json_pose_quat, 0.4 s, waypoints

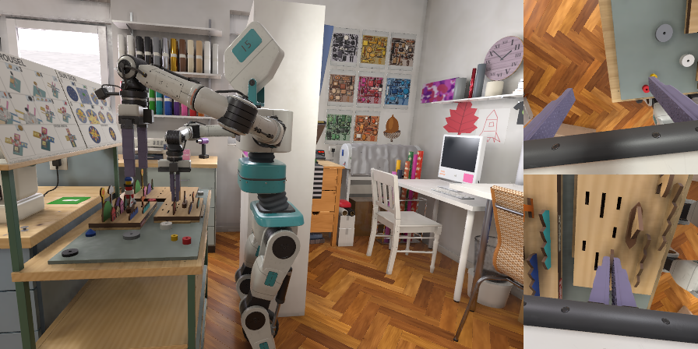R 408 4 93, 0 0 -100, -100 2 0, 5. L 456 420 289, 0 0 -100, 0 -100 0, 128. Base. Camera 253 1244 416, -17 -97 -17, -99 17 4
{"right": {"position": [0.408, 0.004, 0.093], "rotation": [0.000, 0.698, -0.716, -0.001], "gripper": 0.005}, "left": {"position": [0.456, 0.420, 0.289], "rotation": [0.000, 1.000, 0.000, 0.000], "gripper": 0.128}, "base": [0.000, 0.000, 0.000]}

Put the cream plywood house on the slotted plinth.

{"right": {"position": [0.408, 0.004, 0.089], "rotation": [-0.001, 0.698, -0.716, 0.000], "gripper": 0.000}}
